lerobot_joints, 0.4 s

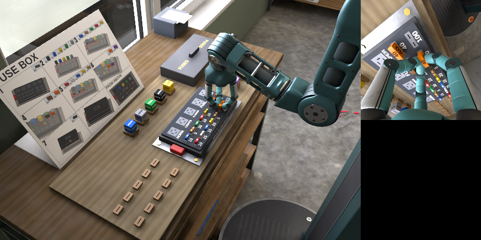R joints 12 -5 115 -32 -91 -128, 344 -112 65, -6 4 -100, -32 95 5, 3, tips 0 -6 149, 14 8 152, -5 3 151. Torso joints 750. Base. Camera 192 638 756, 25 -66 -71, -94 -35 -1
{"j1.pos": 11.9, "j2.pos": -4.9, "j3.pos": 115.0, "j4.pos": -32.4, "j5.pos": -91.1, "j6.pos": -127.8, "grip.pos": 2, "thumb_x.pos": 0.0, "thumb_y.pos": -6.4, "thumb_z.pos": 149.0, "index_x.pos": 14.0, "index_y.pos": 8.1, "index_z.pos": 151.9, "middle_x.pos": -5.5, "middle_y.pos": 3.2, "middle_z.pos": 150.8, "t1.pos": 750.3, "forward.pos": 0.0, "left.pos": 0.0, "turn_left.pos": 0.0}

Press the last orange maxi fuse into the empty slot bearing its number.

{"j1.pos": 12.0, "j2.pos": -5.1, "j3.pos": 115.8, "j4.pos": -32.2, "j5.pos": -91.6, "j6.pos": -128.1, "grip.pos": 14, "thumb_x.pos": 0.0, "thumb_y.pos": -22.0, "thumb_z.pos": 152.0, "index_x.pos": 19.2, "index_y.pos": 11.2, "index_z.pos": 152.1, "middle_x.pos": -18.7, "middle_y.pos": 11.3, "middle_z.pos": 151.8, "t1.pos": 750.0, "forward.pos": -0.2, "left.pos": 0.0, "turn_left.pos": 0.0}
